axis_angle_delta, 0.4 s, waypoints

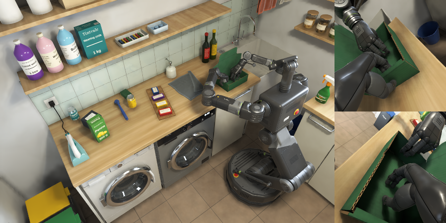R 535 -148 19, 8 1 -100, 0 100 1, 26, tips 15 27 124, 24 69 126, 6 67 125, -10 40 66, -22 39 60. L 527 6 45, 11 -8 -99, 0 100 -8, 6, tips 16 -37 121, 23 -58 123, 6 -58 123, -10 -43 55, -22 -41 51. Base. Camera -590 1220 1401, 61 -35 -72, -56 -82 -8

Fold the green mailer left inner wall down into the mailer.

right position: -0.1 -0.3 -1.0; rotation: -0.91 0.36 0.22 1.2; gripper: 2.6; thumb: 0.0 0.0 0.0; index: 0.0 -0.2 0.0; middle: 0.0 0.0 0.0; ring: 0.0 0.0 0.0; little: 0.0 0.0 0.0
left position: -0.1 -0.1 -1.5; rotation: 0.94 0.34 0.03 3.0; gripper: 0.0; thumb: 0.0 -0.4 -0.1; index: 0.0 0.2 0.0; middle: 0.0 0.0 0.0; ring: -0.1 0.1 0.2; little: 0.0 0.0 0.0
base: 0.0 0.0 0.0
